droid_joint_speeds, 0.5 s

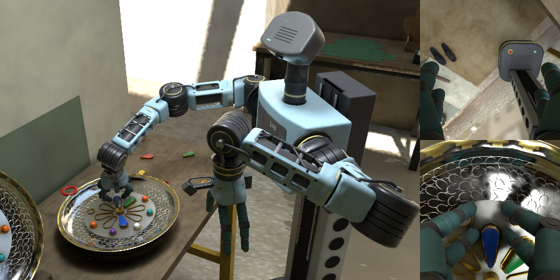R joints 87 17 -102 64 75 -95 -136, 571 -184 85, 3 -42 -91, -100 -8 1, 26, tips 19 -22 131, 19 20 131, -19 22 131, -19 -22 131. L joints 161 75 -131 118 117 -107 131, 353 325 333, 0 0 -100, 0 -100 0, 112, tips 19 66 131, 19 -66 131, -19 -66 131, -19 66 131. Torso joints 684. Base. Camera 567 944 919, -24 -83 -50, -96 27 1

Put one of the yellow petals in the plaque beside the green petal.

[0.05, 0.04, 0.03, 0.06, 0.02, -0.06, -0.01, 0.67, 0.000, 0.000, 0.000, 0.000, 0.003, 0.000, 0.000, 0.000, 0.000, 0.000, -0.001, -0.001, 0.00, 0.00, 0.00, 0.00, 0.00, 0.00, 0.00, 0.00, 0.000, 0.000, 0.000, 0.000, 0.000, 0.000, 0.000, 0.000, 0.000, 0.000, 0.000, 0.000, 0.000, 0.000, 0.000, 0.000]
